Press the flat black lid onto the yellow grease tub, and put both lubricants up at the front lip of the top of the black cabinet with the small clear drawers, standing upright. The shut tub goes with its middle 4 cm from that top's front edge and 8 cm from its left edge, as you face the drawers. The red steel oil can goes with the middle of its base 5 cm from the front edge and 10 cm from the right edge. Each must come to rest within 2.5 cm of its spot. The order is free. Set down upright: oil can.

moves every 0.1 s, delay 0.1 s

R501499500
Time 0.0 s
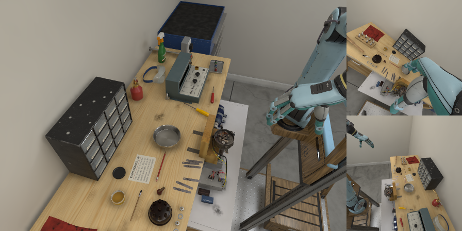C548 R579614345500600500405500530096t515488623i521606624m504606625r487607622l472604602e638587425

R501502500
R500509500e498509501
R500519501e497518502
R500526501e496526502
R500527501e495529502
R502521500e495525501
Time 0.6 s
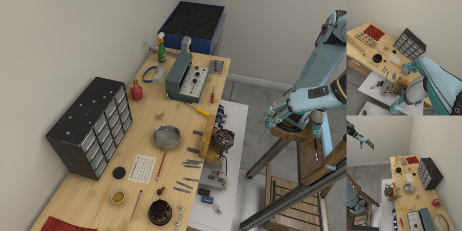C548 R579619345500600500405500530096t515488623i521606624m504606625r487607622l472604602e637593426

hold
hold
hold
hold
hold
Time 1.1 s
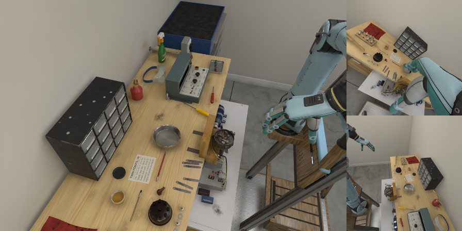C548 R579623345500600500405500530096t515488623i521606624m504606625r487607622l472604602e636597426

hold
Ri501500500m501500500r500484501l500495502
Ri502500500r500456492l502471507
Ri502500500m502500500r502439465l506443491
Rr503455448l507443463
Rl504470455
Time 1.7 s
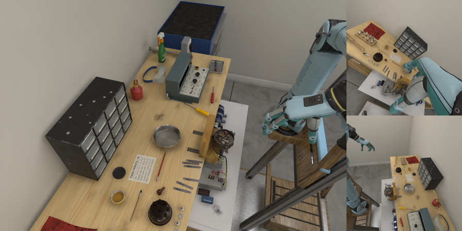C548 R579623345500600500405500530096t515488623i523605624m506606625r489542587l478545592e636597426

Rl500494469
Rl500500491
R500500500t500501500i500496501m500499500r500500496l501500496
R492506503500499500500t500504501i500493501m500496500
R482515506500497500500t500507501i500493501m500492500
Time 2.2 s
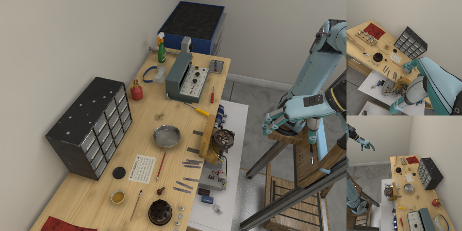C548 R579624345500600500405500530096t515489623i523601625m506605625r490540567l479539561e636597426

R468526510500494500500t500508501i501495500m500490500
R457535513500492500500t500506500i501496500m500495500
R448542516500491500500t500502500i501500500m500499500
R444546517500490500500t500510501i500495500m500495500r500501498l500500498
R441547518500490501500t500502500i500499500m500498500r500500499l500500499
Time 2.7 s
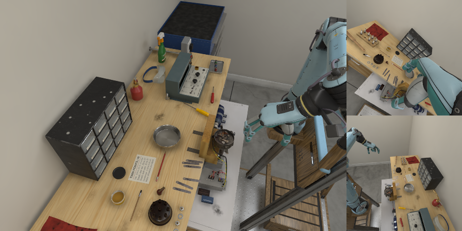C548 R563637349501600500402501521081t515499625i524595626m506596625r490540566l479539559e637597429

R440548518499490501500t500507500i499497500m500497500r500500499
R440549518499490501500t500497500i500501500m500501500r500500501l500500501
R440549518499490500500t500497500i500501500
R440549518500490500500
R440549518500490501500
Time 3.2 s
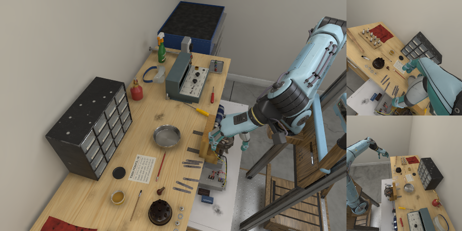C548 R540655355501600500400501508079t515500625i524594626m506594625r490540566l479539560e630597428

R440549518500490501500
R440549518500490501500
R440549518499489501500
R439549518499489501500
R440549519499490500500
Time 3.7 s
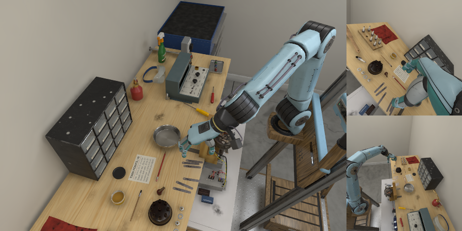C548 R517674362500600500400500494079t515500625i524594626m506594625r490540566l479539560e616601427

R440549518500490500500
R440549518500490500500
R439549518500490501500
R440549518499490501500
R440549518499490501500
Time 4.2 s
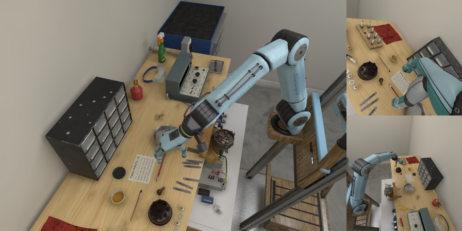C548 R494692368501600500402501481079t515500625i524594626m506594625r490540566l479539560e595609427

R440549518499490501500
R440548518500490501500
R440548518500489501500
R440548518500489501500
R440549518500490501500
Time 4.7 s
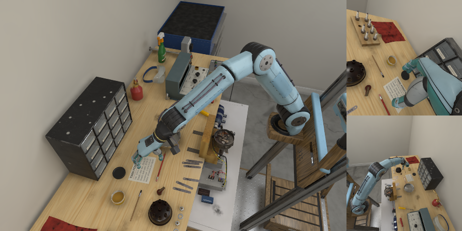C548 R471711375501600501405501467079t515500625i524594626m506594625r490540566l479539560e573624431

R440549518499490501500
R442547518499491500500
R445545518499491500500
R450541516500492500500
R455537514500492501500
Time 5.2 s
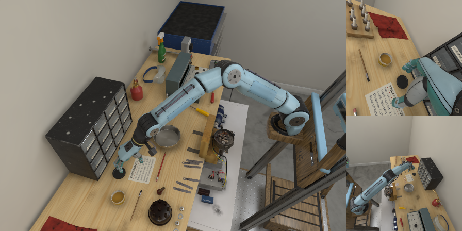C548 R449729381501600500410501456079t515500625i524594626m506594625r490540566l479539560e553649438

R462531512500493501500
R468526511500494501500
R478517508
R488510504
hold
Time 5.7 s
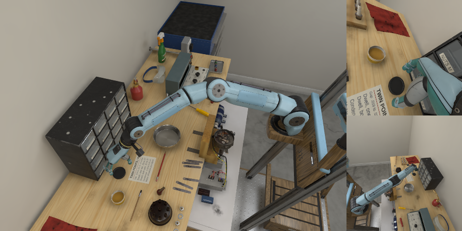C548 R437739384501600500414501449079t515500625i524594626m506594625r490540566l479539560e545667438

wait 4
R501498500
R502497500
R502496500
hold
hold
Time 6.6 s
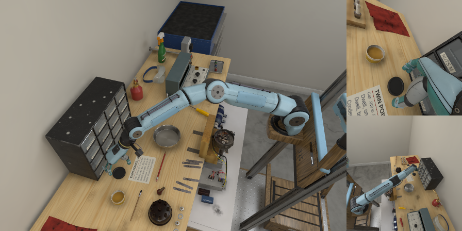C548 R437739384500600500414500449079t515500625i524594626m506594625r490540566l479539560e544667438

hold
R498508502
R496517503
R493527505
R493530505
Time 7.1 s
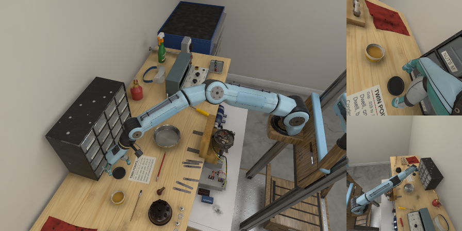C548 R435743385500600500414500449079t515500625i524594626m506594625r490540566l479539560e543670438

R495530504
R497526503
R499521501
R500516501
hold
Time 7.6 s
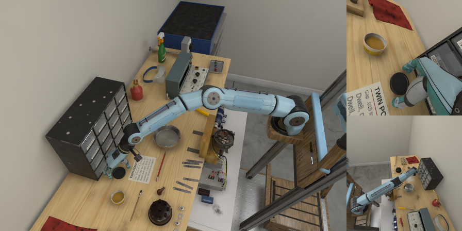C548 R434753386500600500414500449079t515500625i524594626m506594625r490540566l479539560e541677437

hold
hold
R501500500
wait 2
Rt500502500i500497500m500496500
Rt500506500i500494500m500493500
Rt500509500i500491500m500490500
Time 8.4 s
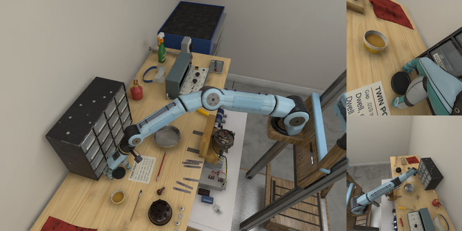C548 R433754386500600500414500449074t515502625i524591626m506592625r490540566l479539560e541678437

Rt500510500i500490500m500488501
Rt500510500i500490500m500488501
Rt500499500i499500500m501500500
Rt501510500i499496500m500496499r500500498l500500499
Rt501523498i499491499m500491498r500500497l501500497
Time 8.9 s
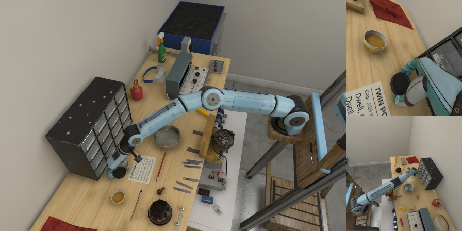C548 R433754386500600500414500449062t515507625i523584626m506584625r490540566l479539559e541678437

Rt502532495i499486498m500486497
Rt502529495i499485498r500500497l501501497
R502495500t502531494i499483498m500484497r500500497
R504488499r500500497l500500498
R506477496r500500497l500500498e504486505
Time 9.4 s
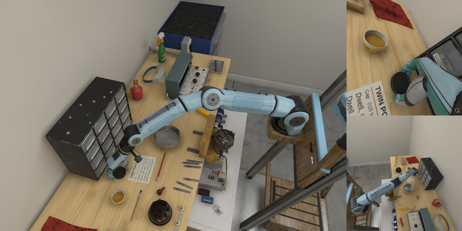C548 R434753386500600500414500449059t515510625i524584625m506584625r490540561l479540555e541677437

R509465491e506478503
R510462484500503500500r500501497l500501498e508473493
R510465476500509500500
R509472469500514500500
R507480465500517500500r499501498l500501498
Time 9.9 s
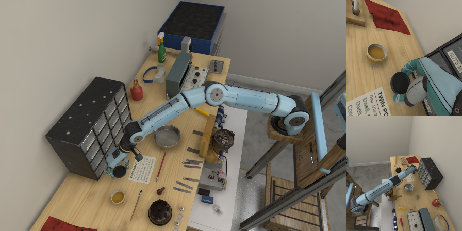C548 R437742380500600500411500455059t515510625i524584625m506584625r491541558l479541553e544667434

R506485465500517500500
R505488466500516500500
R505489470500514501500r500502499
R504491474500512501500
R504493481
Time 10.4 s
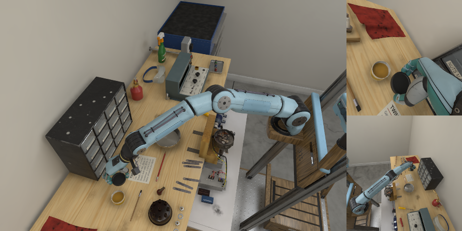C548 R438737368500600500403500474059t515510625i524584625m506584625r490543556l478542551e548664419

R503496489500505500500
hold
R501498498
hold
hold
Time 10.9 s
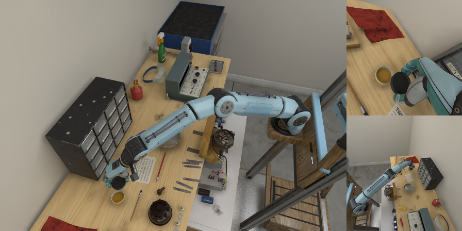C548 R439737365500600500402500478059t515510625i524584625m506584625r490543555l478541551e549664416

hold
R501501492
R501503483
R501506475
R501508471
R501510473
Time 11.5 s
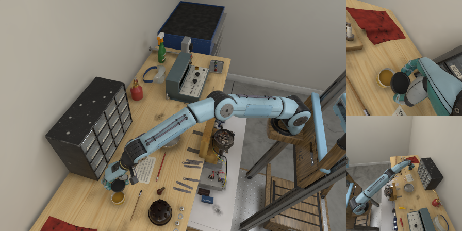C548 R439738360501600500402500478059t515510625i524584625m506584625r490543555l478541551e548668411

R500512478
R500512485
R501512491
R501510495
R501508498
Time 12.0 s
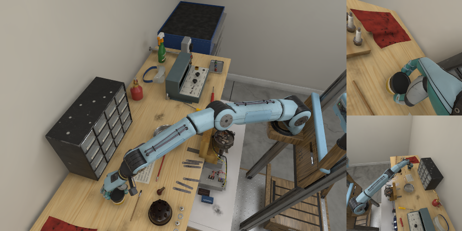C548 R439743353501600500402500478059t515510625i524584625m506584625r490543555l478541551e548674406

R501507500
R501507500
R502508500
R502510501
R502511501
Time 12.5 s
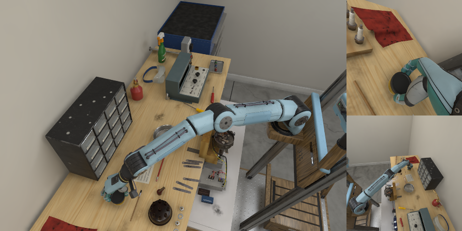C548 R438746353500600500402500478059t515510625i524583625m506583625r490543555l478541551e548675406

R502513501
R501511501
hold
hold
Rt503532494
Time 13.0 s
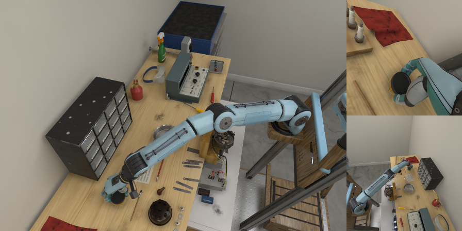C548 R438747353500600499402499478059t515509624i524583625m506583625r490543555l478541551e547676406

R502509501
hold
Rt503524497i498488499m500489498
R502507501t501508500i499496500m500496500
R502504501t500499500i500501500m500500501
R502502501m500501500
R502499501
R502496501498501500500t500499500i500501500m500501500
R502497501495502501500t500497500i500503500m500503500
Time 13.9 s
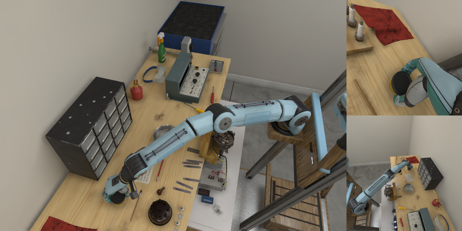C548 R439748353500600500402500478063t515507624i524585625m506585625r490543555l478541551e547676406

R501498502490504501500t500494500i500507500m500507500r500498502l500499501
R501499503486506501500t500492500i500508500m500509500r500499504l500499503
R501499504482508501500t500492500i500508500m500509500r500498507l501498506
R502500504479509501500t500496500m500505500l500500504
R502500504476510501500r500500502l500500502
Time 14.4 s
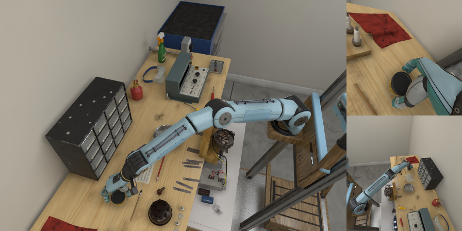C548 R439748353499599485401497485083t515497624i524595625m507595625r490541561l479540555e547671412

R502501504475511501500r500500502l500500502
R502502505474511501500i499500500r500500502
R502502504474511502500
R502502504474511502500r500500502l500500502
R502503504475511501500
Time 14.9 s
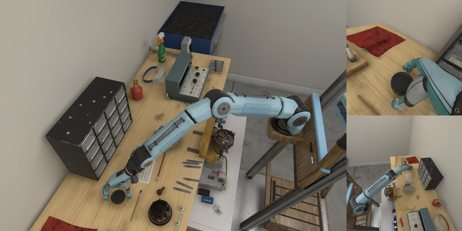C548 R439749353493589455400493501084t515497624i523596625m507596625r490541564l478540558e547666420

R502503504475511501500l501500501
R502503504475511501500r500499501
R502503503475511501500
R502503503476511502500l500499500e495508515
R503503503477510502500
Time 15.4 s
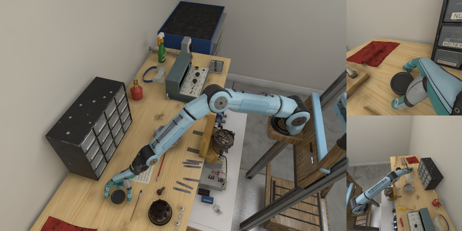C548 R438749353484570430402495517084t515497624i523596625m507596625r490540566l479540559e545668427

R503503502479509501500
R502502502481507501500e496511512
R502502501485506501500
R502501501490504501500
hold
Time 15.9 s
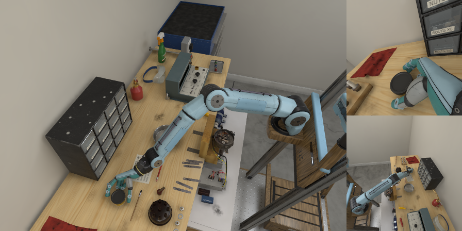C548 R439750353475550417404499529084t515497624i523596625m507596625r490540566l479539559e543671431

hold
hold
R501498500499500500500
hold
hold
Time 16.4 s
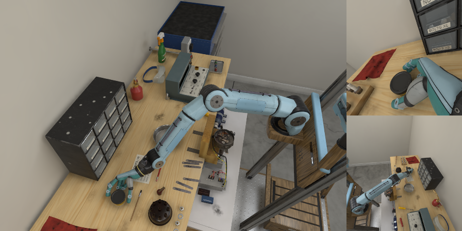C548 R439750353474547416405500530084t515497624i523596625m507596625r490540566l479539559e543672431

hold
Rt500502500i500497500m500498500
Rt500506500i500493500m500494500
Rt500509500i500491500m500491500
Rt500510500i500490500m500490500
Rt500510500i500490500m500489500
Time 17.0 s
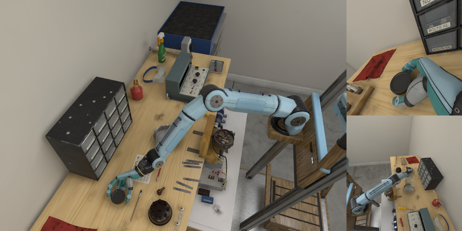C548 R439750353474547416405500530066t515506624i523586625m507587625r490540566l479539559e543672431

Rt500511500i500489500m500489500
Rt500502500i500498500m499500500
Rt501510500i500495500m500500499r500501498l500501498
Rt502518499i499492500m500497499r500500497l501500497
Rt502520498i499490499m500494499r500500497l501501497
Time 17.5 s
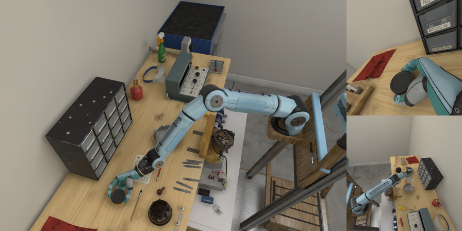C548 R439750353474547416405500530055t515512625i524584625m506581624r490540564l479539558e543672431

R501497500t502519498i499485499m500491499r500500497l501501497
R502489500t502518497i499484498r500500497
R502478500t502519497r500500497l500500498
R503462500r500500497l500500498
R503450502500501500500
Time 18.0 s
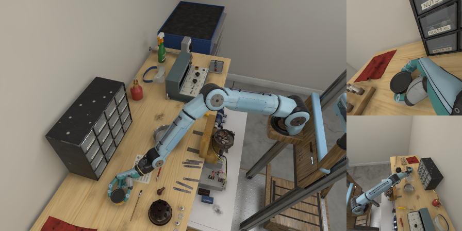C548 R439746353474547416405500530053t515512624i524582625m506578625r490540560l479540554e544668432

R501438505500503500500r500501497l500501498
R499430509500506500500
R497426514500510500500
R495424517500512500500i499487499r499501499l500501499
R493423521500514500500
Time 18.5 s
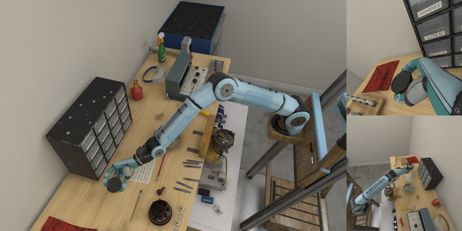C548 R438721357467547418407500538052t515513624i524581625m506578625r490541557l478541552e553650429

R492423522500514500500
R491424522501514500500r500502499
R491424522501514500500
R490424522500515500500
R489424524500515501500
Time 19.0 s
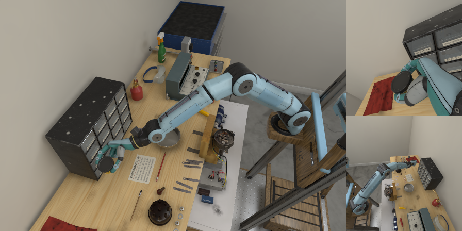C548 R433694366453547426416500554052t515513624i524581625m506578625r490543556l478542551e565635418

R485427528500516501500
R480432533500516501500
R471445539500514500500
R464459545500510500500
R458477548500508500500
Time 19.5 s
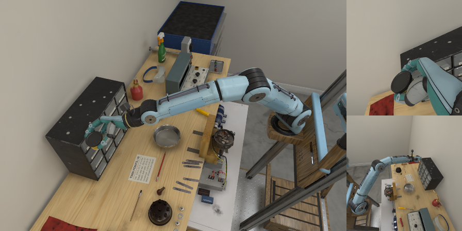C548 R422670381439547436428501569052t515513624i524581625m506578625r490543556l478542551e570635406

R457489549500506501500
R460498545500505501500
R465503540500504501500
R473510532
R481516523t503520498
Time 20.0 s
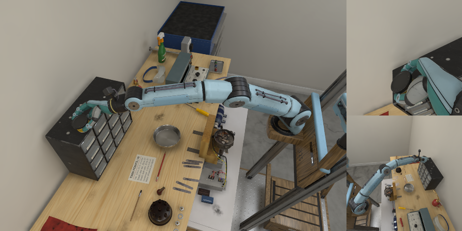C548 R408669395436547440432500573052t515513624i524581625m506578625r490543556l478542551e557649413

R489518514500501500500
R495516507
R499511503
hold
hold
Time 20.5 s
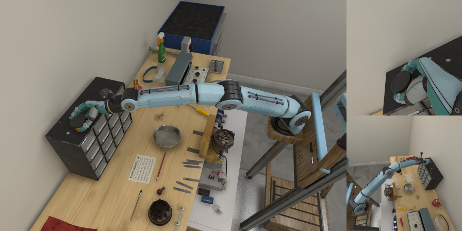C548 R405675399435547440432500574052t516513625i524581625m507578625r490543556l478542551e554653415

hold
hold
R501499500t500515498i499490499m500495499
R501498500t500505500i500497500m500498500
Rt500499500i500501500m500501500
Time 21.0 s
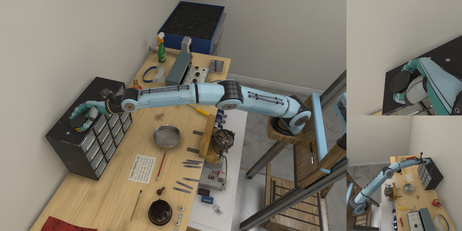C548 R405675399435547440432500574053t517512625i524582625m507578625r490543556l478542551e554653416

hold
Ri500501500m500501500
Rt500499500i500501500m500501500
Rt500497500i500503500m500503500
R502497501t500494500i500506500m500508500r500498502l500499502
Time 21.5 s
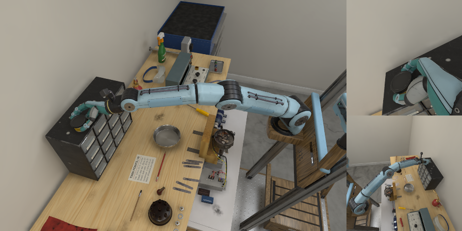C548 R405676399435547440432500574058t516509625i524584625m507580625r490543556l478542551e554653416

R507495505t499492500i500509500m500511500r500497504l501498503
R513492511t499491500i500510500m500512500r500498506l501498506
R523488519t499490499i500510500m500511500r500499505l500500504
R532486525500501501500t500490499i499509500m499511500l500500503
R545488530499504501500t500490499m499511500r500500502l500500502
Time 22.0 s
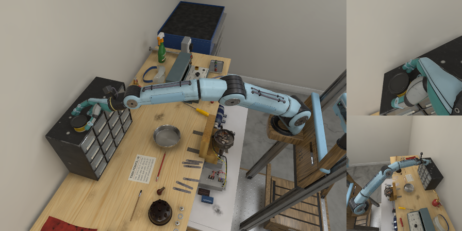C548 R410673404435547440433500574089t515495624i524601626m507598625r490540563l478540557e558644418

R557493531499507502500t500492499i500505499m500508500r500500502
R566501530498512503500r500500502l500500501
R571508528498515504500r500500502l500500501
R573514527498517504500
R573517529497518505500e551472460
